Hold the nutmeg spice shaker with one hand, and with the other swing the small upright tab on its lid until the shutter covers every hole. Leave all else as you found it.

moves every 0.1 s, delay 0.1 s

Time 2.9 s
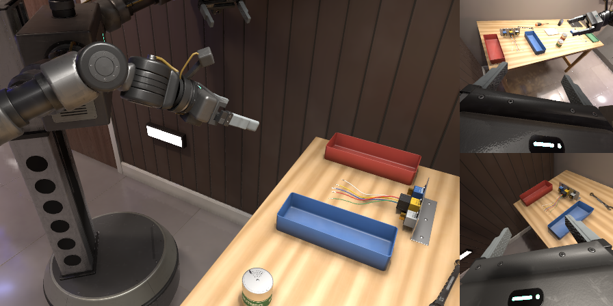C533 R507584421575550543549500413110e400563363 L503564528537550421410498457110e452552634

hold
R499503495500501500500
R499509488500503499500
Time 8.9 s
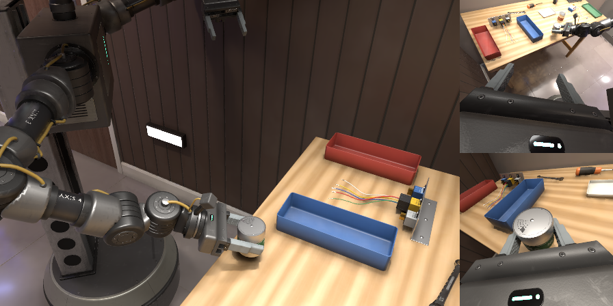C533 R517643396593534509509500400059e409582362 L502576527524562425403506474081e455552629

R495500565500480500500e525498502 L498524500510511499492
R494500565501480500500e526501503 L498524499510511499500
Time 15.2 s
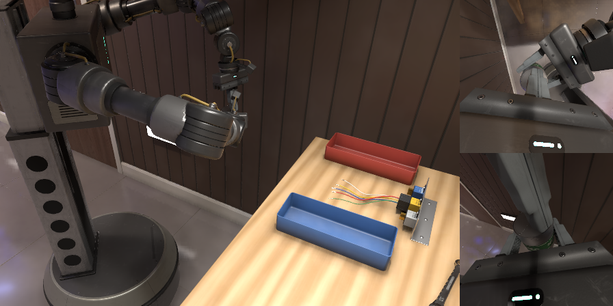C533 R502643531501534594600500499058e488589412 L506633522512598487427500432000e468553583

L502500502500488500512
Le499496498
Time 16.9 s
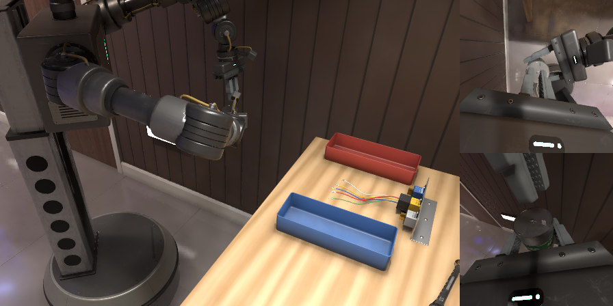C533 R502643531501534594600500499058e488589412 L505625526513598489437500422012e465546586

R502499485500505500500 L488489529500500500540
R504499471500510500500 L485486537500500500540e488481538
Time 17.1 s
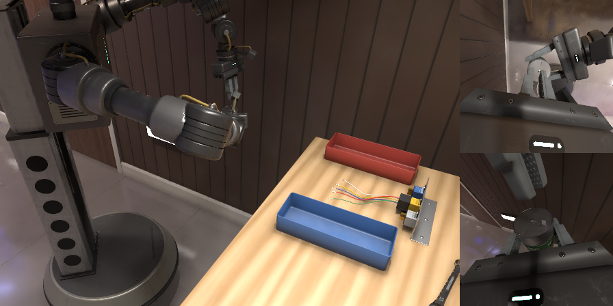C533 R502644530503534594600500497059e487589409 L504624530513598489437500422026e464544592

R506499458500514500500 L485486537500500500540e485478536
R507500446500517500500 L487487532500500500540
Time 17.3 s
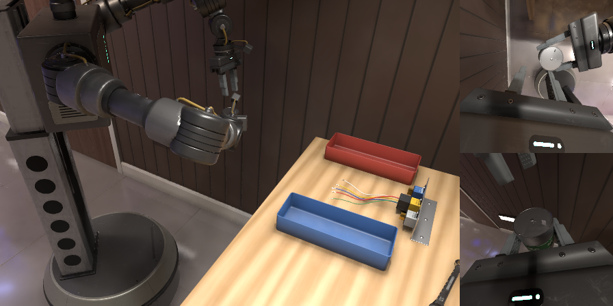C533 R503643526507534594600500492059e485589406 L502622535514598489437500422048e463542596

R508499441500518500500 L489490525500500500540
R509500438500519500500 L493494515500500501534
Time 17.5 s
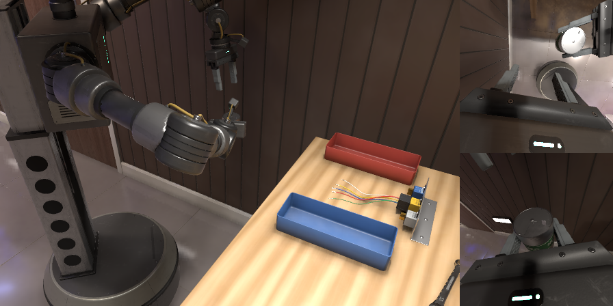C533 R505643512521535592597500478059e474589393 L499619543514598489437500422084e459538605

R509500439500519500500e456497459
R508500439500520500500e456494463
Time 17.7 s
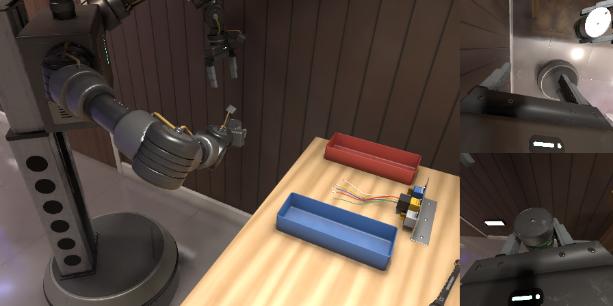C533 R506643500533535588594500465059e465589384 L497618546514598489437500422110e458537606

R508499437500520500500 L500500500
R508499438500520500500
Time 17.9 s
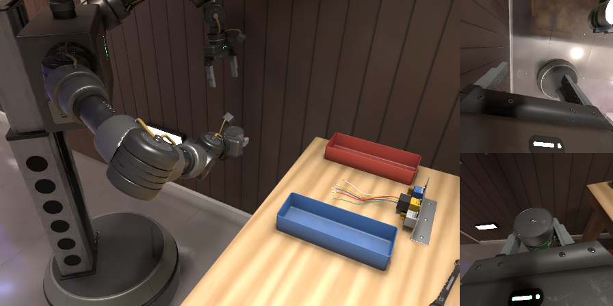C533 R508643488544535583588500453059e456587377 L497618546513598489437500422110e458537606

R509499437500520499500
R508500438500519499500
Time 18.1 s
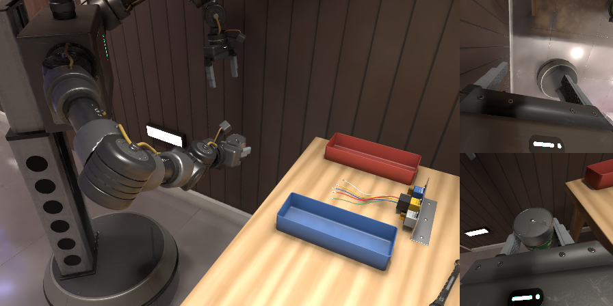C533 R509643475555535576581500441059e446587372 L497618546513598489437500422110e458537606

R508500437500519500500
R508500436500520500500
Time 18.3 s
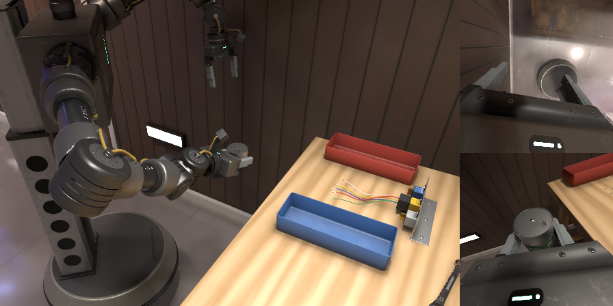C533 R511643463565534568573500431059e437585368 L497618546513598489437500422110e458537606

R508500437500520500500
R507500437500520500500
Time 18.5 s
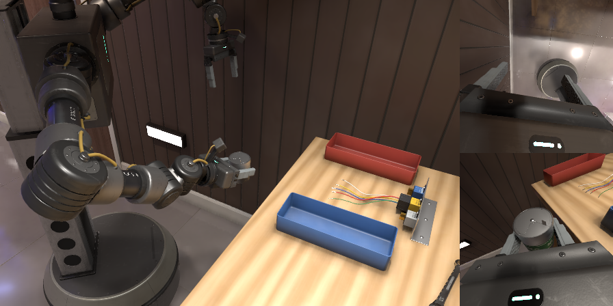C533 R512643450573534559562500422059e430584365 L497618546513598489437500422110e458537606

R507499436500520500500
R507499436500520500500e470494494
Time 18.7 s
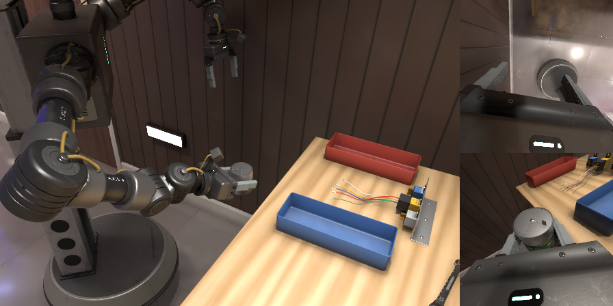C533 R513643437581535548551500414059e423582364 L497618546513598489437500422110e458537606

R507499436500520500500e473496496
R506500435500520500500e475497497
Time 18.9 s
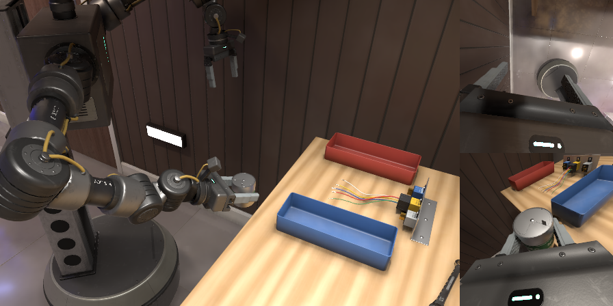C533 R515643424586535537539500408059e418581363 L497618546513598489437500422110e458537606

R506499434500520500500e479497497
R505500435500520500500e482497498
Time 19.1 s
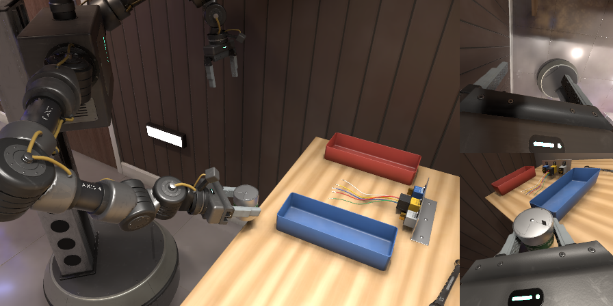C533 R516643411591534525526500404059e413580362 L497617546513598489437500422110e458537606

R505499436500520500500e486498498
R504499436499520500500e488499498
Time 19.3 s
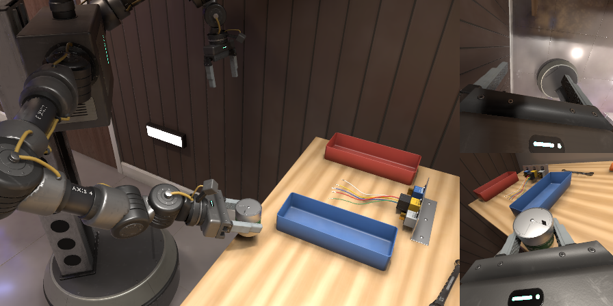C533 R517643399593535513513501401059e410580362 L497618546513599489437500422110e458537606

R504499435499520500500
R504501437499519500500
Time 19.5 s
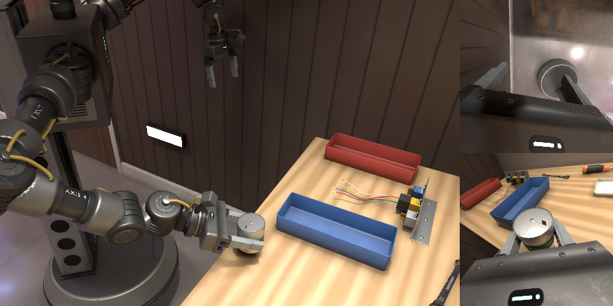C533 R517643386594535500499500400059e408580362 L497618546513598489437500422110e458537606

R504504441500518500500
R503509453500515500500
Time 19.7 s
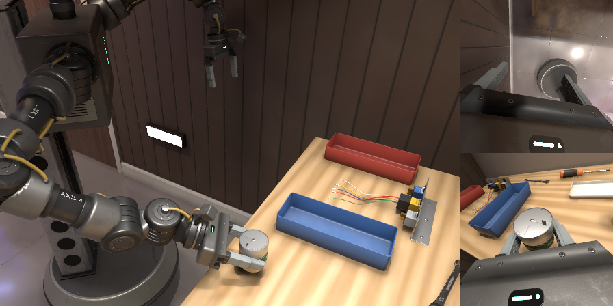C533 R518643373593535488487500401059e408579362 L497618546513598489437500422110e458537606

R502514466500511500500
R501517481499507500500
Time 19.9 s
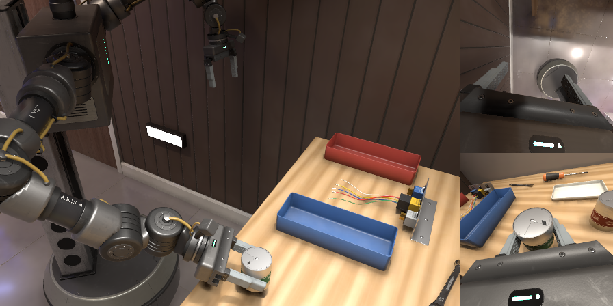C533 R519645364591534479477500403059e410580362 L497618546513598489437500422110e458537606

R500517492
R500513499500501500500
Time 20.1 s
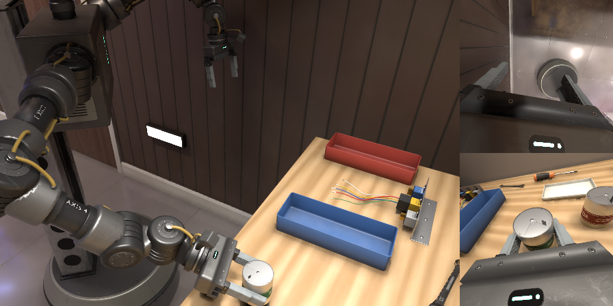C533 R519649361591534475474500404059e413580362 L497618546513598489437500422110e458537606

R499507500
hold
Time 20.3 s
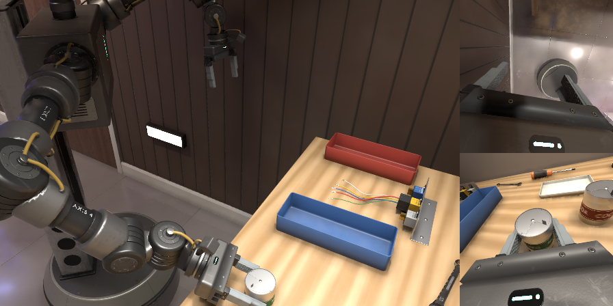C533 R519651360590534475473500404059e415581363 L498618546513598489437500422110e458537606

hold
R500500501
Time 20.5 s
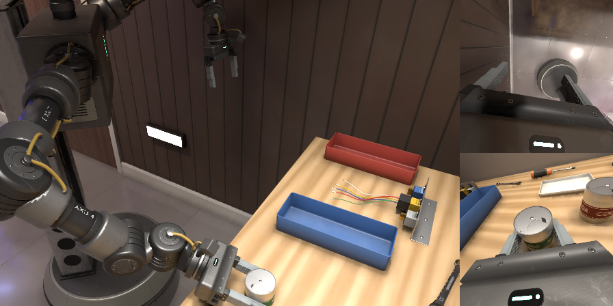C533 R519651361590534475473500404059e415581363 L497618546513598489437500422110e458537606

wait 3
R500500500500500500524
hold
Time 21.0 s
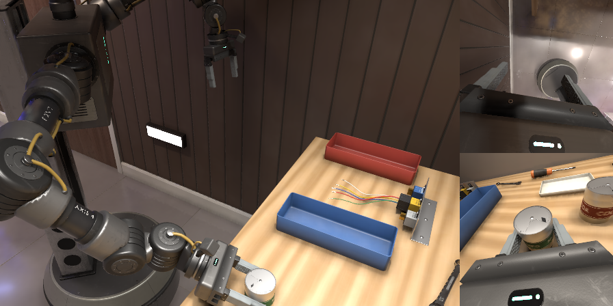C533 R519652361590534475473500404059e415581363 L497618546513598489437500422110e458537606

hold
hold
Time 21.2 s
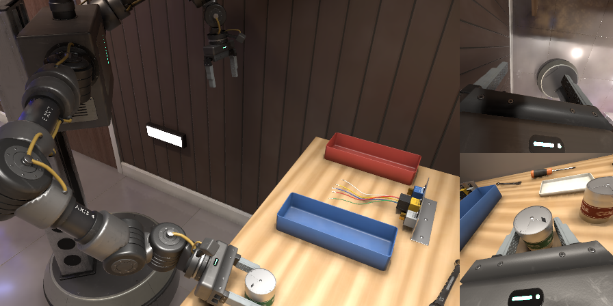C533 R519652361590534475473500404082e415581363 L497618546513598489437500422110e458537606

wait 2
R499499501
R494496502
